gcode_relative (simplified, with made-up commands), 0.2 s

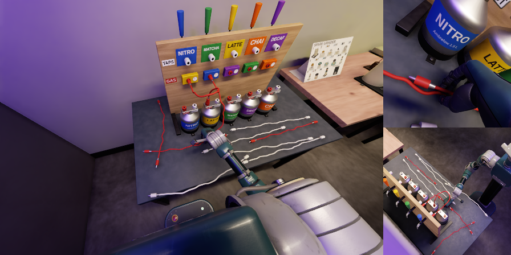R 458 -203 16, 0 0 -100, 99 -12 0, 9, tips 15 34 125, 24 57 126, 6 59 126, -10 41 65, -22 39 59. Base. Head -16 56. Camera 120 -23 719, 54 -15 -83, -28 -96 0

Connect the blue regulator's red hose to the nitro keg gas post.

G91 G1 X0.0 Y0.0 Z0.0 A0.0 B0.0 C0.0 S44.2
M100 (thumb) 0.0 -9.4 -0.6
M100 (index) -0.5 11.0 -0.6
M100 (middle) 0.0 9.3 -0.6
